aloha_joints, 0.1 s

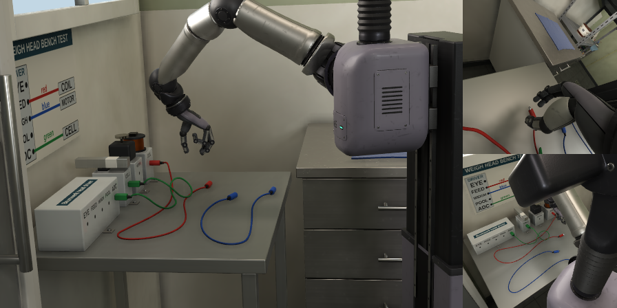R joints 127 16 -36 84 -2 -65 144, 371 -466 975, 14 -9 -99, -99 -1 -14, 28, tips 12 19 104, 20 60 106, 5 59 105, -8 34 55. Torso joints 825. Base. Camera 571 1466 1418, -15 -96 -23, -99 16 -5
[2.221, 0.287, -0.635, 1.458, -0.038, -1.135, 2.513, 0.34, 0.012, 0.019, 0.104, 0.020, 0.060, 0.106, 0.005, 0.059, 0.105, -0.008, 0.034, 0.055, 0.825, 0.000, 0.000, 0.000]

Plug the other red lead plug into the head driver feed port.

[2.110, 0.305, -0.627, 1.385, 0.131, -1.349, 2.779, 0.35, 0.012, 0.019, 0.104, 0.020, 0.060, 0.105, 0.005, 0.059, 0.105, -0.008, 0.034, 0.055, 0.825, 0.000, 0.000, 0.000]
